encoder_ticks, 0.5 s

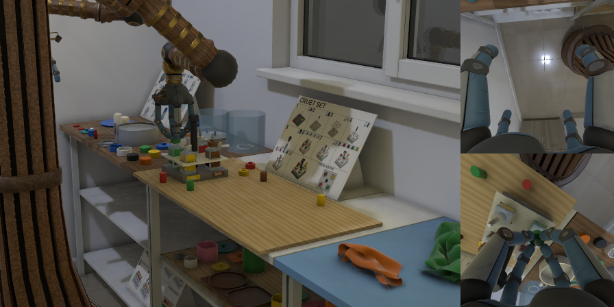R joints 22 48 -100 107 47 -94 12, 453 88 155, 0 0 -100, 26 97 0, 24, tips 0 -22 179, 21 -1 179, 1 22 179, -22 1 179. L joints 20 68 101 131 -66 -96 -20, 110 655 310, 0 0 -100, 66 -75 0, 195, tips 0 110 179, 110 0 179, 0 -110 179, -110 0 179. Torso joints 561. Base. Camera -548 -2062 698, 48 84 -25, 87 -49 0
2299,2596,912,3270,2585,976,2190,24,0,-22,179,21,-1,179,1,22,179,-22,1,179,2281,2821,3194,3533,1297,951,1815,195,0,110,179,110,0,179,0,-110,179,-110,0,179,561,0,0,2048

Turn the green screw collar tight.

2279,2665,873,3273,2640,1024,1945,24,0,-22,179,22,0,179,0,22,179,-22,-1,179,2281,2821,3194,3533,1297,951,1815,195,0,110,179,110,0,179,0,-110,179,-110,0,179,561,0,0,2048
